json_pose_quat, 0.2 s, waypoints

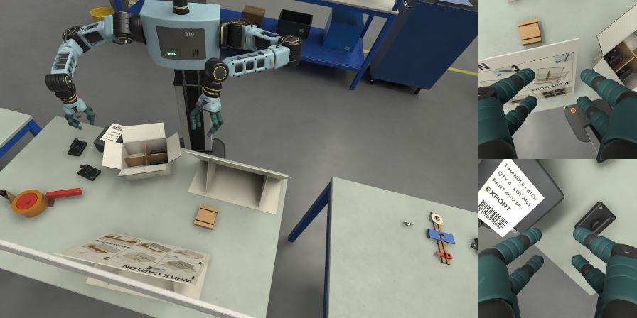R 319 -456 964, 0 1 -100, 56 -83 0, 34, tips 19 -25 131, 19 25 131, -19 25 131, -19 -25 131. L 492 106 1137, 38 -20 -90, -47 -88 0, 49, tips 19 33 131, 19 -33 131, -19 -33 131, -19 33 131. Base. Camera 1123 164 1835, -57 8 -81, 3 100 8
{"right": {"position": [0.319, -0.456, 0.964], "rotation": [0.002, -0.957, -0.291, -0.002], "gripper": 0.034, "thumb": [0.019, -0.025, 0.131], "index": [0.019, 0.025, 0.131], "middle": [-0.019, 0.025, 0.131], "ring": [-0.019, -0.025, 0.131]}, "left": {"position": [0.492, 0.106, 1.137], "rotation": [0.052, 0.946, -0.239, 0.212], "gripper": 0.049, "thumb": [0.019, 0.033, 0.131], "index": [0.019, -0.033, 0.131], "middle": [-0.019, -0.033, 0.131], "ring": [-0.019, 0.033, 0.131]}, "base": [0.000, 0.000, 0.000]}

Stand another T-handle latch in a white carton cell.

{"right": {"index": [0.019, 0.026, 0.131]}, "left": {"position": [0.493, 0.107, 1.137], "rotation": [0.050, 0.947, -0.235, 0.212], "thumb": [0.019, 0.033, 0.130]}, "base": [-0.016, -0.093, 0.232]}
